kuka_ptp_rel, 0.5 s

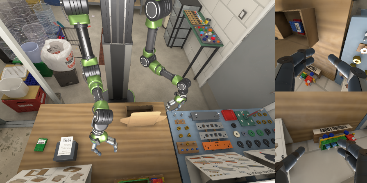R joints -13 25 80 -28 -80 -70, 723 -95 1030, 51 32 -80, -14 95 29, 75, tips 0 -46 145, 12 45 146, -12 45 147. L joints 36 -3 104 5 -77 -124, 461 383 948, 32 -50 -80, 19 86 -47, 30, tips 0 25 146, 12 -23 147, -12 -23 147. Torso joints 767. Base. Camera 870 -41 1853, -54 17 -82, 13 98 12

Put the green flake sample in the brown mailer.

R: PTP_REL {A1 11.53, A2 -1.28, A3 -2.93, A4 -2.18, A5 5.58, A6 -5.47}
R: GRIP(75.0)
L: GRIP(30.4)
